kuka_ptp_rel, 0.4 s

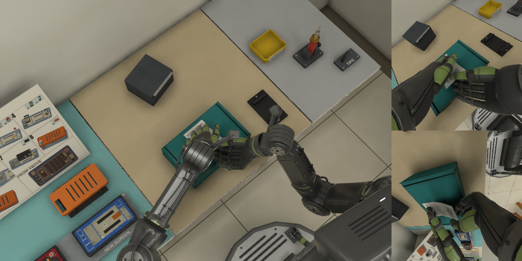R joints 20 -8 -17 124 17 -110 172, 465 -9 107, 73 63 -25, -26 -7 -96, 15, tips 15 32 124, 21 62 125, 4 63 125, -12 62 122, -27 64 110. L joints 78 29 -78 103 74 -74 63, 450 2 95, -37 -21 -91, -91 30 30, 30, tips 56 -104 74, 27 -143 97, 4 -154 102, -18 -145 97, -40 -122 85. Torso joints 336. Base. Camera 158 295 1360, 29 -21 -93, -63 -78 -2

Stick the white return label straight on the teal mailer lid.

R: PTP_REL {A1 -0.09, A2 -0.07, A3 -0.08, A4 0.37, A5 -0.08, A6 -0.29, A7 0.09}
R: GRIP(15.8)
L: GRIP(27.1)
